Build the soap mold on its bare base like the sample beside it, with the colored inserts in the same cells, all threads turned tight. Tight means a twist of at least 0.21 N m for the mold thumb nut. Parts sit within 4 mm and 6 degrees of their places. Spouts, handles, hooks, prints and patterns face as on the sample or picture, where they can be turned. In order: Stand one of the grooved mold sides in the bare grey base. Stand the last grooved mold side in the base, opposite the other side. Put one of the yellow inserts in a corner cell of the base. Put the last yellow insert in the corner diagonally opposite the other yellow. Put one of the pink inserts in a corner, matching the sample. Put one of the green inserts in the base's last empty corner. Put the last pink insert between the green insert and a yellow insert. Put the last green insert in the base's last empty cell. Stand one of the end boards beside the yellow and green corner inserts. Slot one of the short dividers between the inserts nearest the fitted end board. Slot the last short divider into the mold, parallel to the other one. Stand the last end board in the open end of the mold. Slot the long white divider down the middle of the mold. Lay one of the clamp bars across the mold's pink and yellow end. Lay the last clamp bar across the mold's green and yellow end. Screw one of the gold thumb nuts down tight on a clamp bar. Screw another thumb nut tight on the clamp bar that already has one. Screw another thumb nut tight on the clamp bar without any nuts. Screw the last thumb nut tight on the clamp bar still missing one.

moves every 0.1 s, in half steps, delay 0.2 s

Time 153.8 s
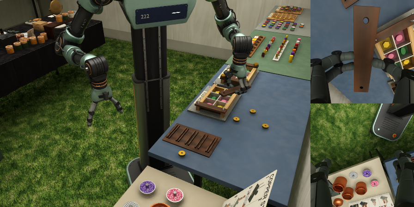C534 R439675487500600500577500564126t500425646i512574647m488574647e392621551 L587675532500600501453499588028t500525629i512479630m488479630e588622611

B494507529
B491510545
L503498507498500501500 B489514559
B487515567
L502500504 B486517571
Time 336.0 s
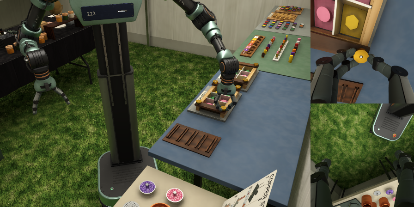C534 R374675509500600500583500555126t500425646i512574647m488574647e334621578 L579705541500600500595501470017t500518644i512480646m488487645e555610607

hold
Lt500479490i500521492m500512495
L499498507500498500500t500493497i500507498m500504498
L499498507500494500500t500501500i500499500m500499500
L500498506500494500500t500502500i500498500m500498500
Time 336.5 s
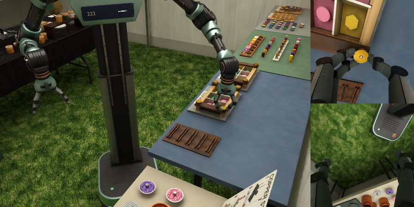C534 R374675509500600500583500555126t500425646i512574647m488574647e334621578 L579705541500600500595500470018t500518644i512480646m488487645e555610608

L500496506500494500500t500503500i500497500m500497500
Lt500503500i500496500m500496500
L500492504t500507500i500494500m500489500
L502484504i500496500m500488500
L501472502m500488500
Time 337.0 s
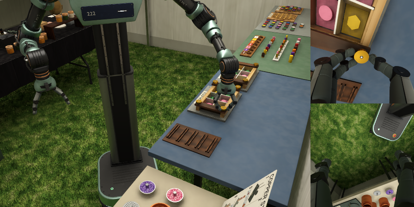C534 R374675509500600500583500555126t500425646i512574647m488574647e334621578 L579705541499600500597500475025t500522645i512477646m488483646e555610608

L500448500t500502501m500496501
L498434501m500500501
L498446501
L496472502500500500500m500502500
L496488502
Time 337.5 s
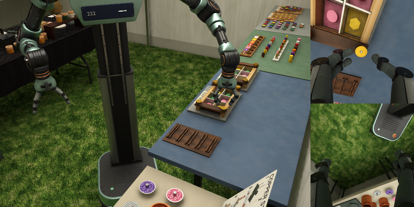C534 R374675509500600500583500555126t500425646i512574647m488574647e334621578 L579695541500600500597500475039t500528645i512473646m488471647e563599610

hold
hold
hold
B499501504
B497504516
B494507533
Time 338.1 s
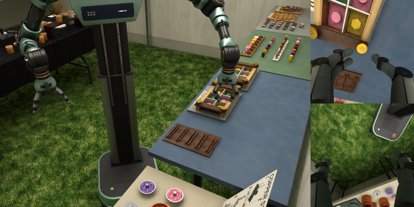C534 R374675509500600500583500555126t500425646i512574647m488574647e334621578 L579692541500600500597500474039t500528646i512473646m488473647e566594610

L502500504 B490510550
B487513562
B486514567
B486515570
B487513563
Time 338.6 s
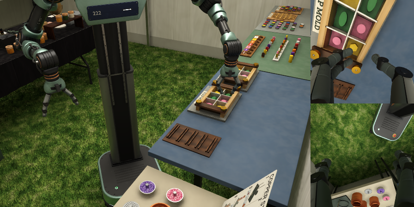C534 R388675506500600501575499566126t500425646i512574647m488574647e339621569 L587692565500600500599500488039t500528646i512473646m488473647e565594631

B489511554
B492508541
B496505524
hold
hold
